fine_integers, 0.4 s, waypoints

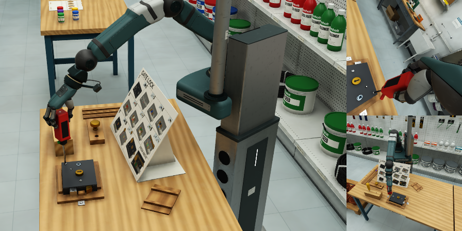R 209 673 224, 13 -3 -99, 5 100 -3, 36, tips 15 20 124, 24 70 125, 6 72 125. Base. Camera -1122 1404 1080, 63 -61 -48, -68 -73 3
20865,67254,22407,691,30085,-474,3629,1468,1965,12436,2377,7032,12519,559,7155,12539,0,0,0

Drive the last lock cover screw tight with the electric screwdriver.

20909,67180,21924,688,30124,-543,2071,1922,4830,11616,2290,5989,12288,539,5772,12074,-6,0,-2
